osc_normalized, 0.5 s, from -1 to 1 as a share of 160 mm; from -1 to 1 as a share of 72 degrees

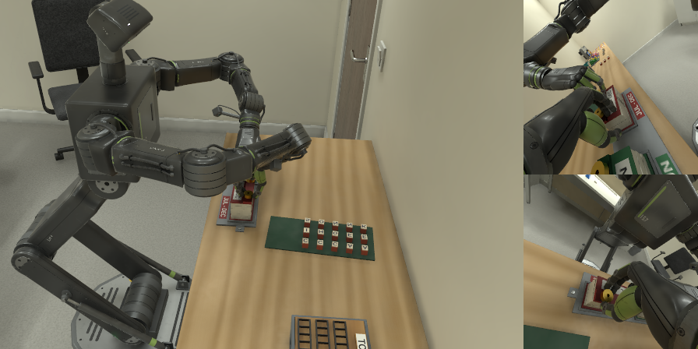R 399 -131 89, -8 2 -100, -96 26 8, 21, tips 15 25 124, 24 62 125, 6 61 125, -10 40 66, -21 39 59. L 373 -20 76, 0 -28 -96, -1 96 -28, 33, tips 15 -23 125, 24 -70 125, 6 -70 125, -10 -40 66, -21 -39 59. Base. Camera 469 -1238 880, -2 84 -55, 100 5 3

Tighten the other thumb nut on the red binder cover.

[0.016, -0.005, 0.001, -0.001, -0.001, -0.672, 0.99, 0.017, 0.142, -0.057, -0.011, -0.088, -0.029, -0.004, -0.079, -0.025, 0.000, -0.002, -0.025, 0.005, 0.006, -0.023, 0.001, -0.002, 0.000, 0.000, 0.000, 0.000, 0.29, 0.000, 0.000, 0.000, 0.000, 0.000, 0.000, 0.000, -0.012, 0.003, 0.000, 0.000, 0.000, 0.000, 0.000, 0.000, 0.000, 0.000, 0.000]
